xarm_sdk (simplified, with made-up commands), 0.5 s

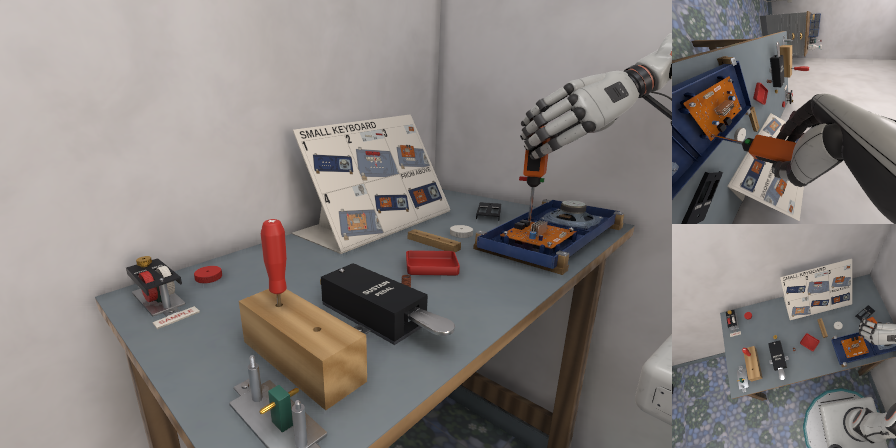R 514 -131 208, 78 12 -61, -14 99 1, 36, tips 15 33 177, 30 90 177, 6 93 177, -17 93 172, -39 99 155. Camera 55 762 364, 77 -55 -33, -59 -80 -4
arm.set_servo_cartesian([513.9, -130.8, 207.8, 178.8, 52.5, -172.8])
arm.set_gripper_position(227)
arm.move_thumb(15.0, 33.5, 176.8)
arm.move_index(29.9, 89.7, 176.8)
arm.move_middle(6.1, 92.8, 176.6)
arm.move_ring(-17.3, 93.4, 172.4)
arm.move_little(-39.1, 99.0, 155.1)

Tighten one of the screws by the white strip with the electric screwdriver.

arm.set_servo_cartesian([513.5, -134.2, 210.4, 179.3, 52.4, -159.3])
arm.set_gripper_position(134)
arm.move_thumb(17.8, 68.2, 166.5)
arm.move_index(29.1, 77.3, 172.9)
arm.move_middle(6.2, 87.0, 175.3)
arm.move_ring(-16.7, 85.3, 170.2)
arm.move_little(-39.1, 99.1, 155.1)
